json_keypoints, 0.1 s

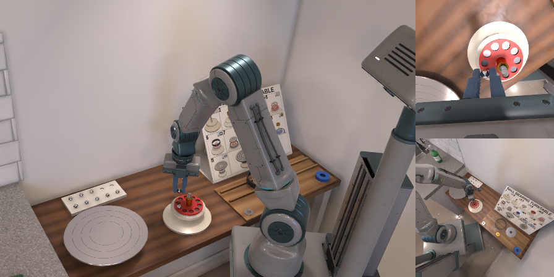R 338 -276 124, 1 -1 -100, -100 2 -1, 15. Base. Camera 326 865 1060, -4 -84 -54, -99 -2 10
{"arm": {"points": [337.5, -274.6, 243.6, 355.9, -276.1, 123.7, 321.0, -275.3, 123.5]}, "base": [0.0, 0.0, 0.000]}

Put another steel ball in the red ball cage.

{"arm": {"points": [338.7, -275.1, 216.5, 355.8, -276.5, 96.6, 323.0, -275.7, 96.4]}, "base": [-0.1, 0.0, 0.000]}
